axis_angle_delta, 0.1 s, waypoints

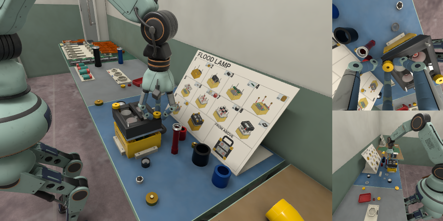R 366 -399 139, 0 0 -100, -47 88 0, 29, tips 0 -23 146, 20 11 146, -19 11 146. Base. Camera 124 -820 459, 46 71 -53, 85 -52 5

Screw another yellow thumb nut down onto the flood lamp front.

position: 0.0 0.0 0.0; rotation: -0.05 -0.05 -1.00 0.3; gripper: 2.9; thumb: 0.0 0.2 0.0; index: -0.1 -0.1 0.0; middle: 0.2 -0.1 0.0
base: 0.0 0.0 0.0
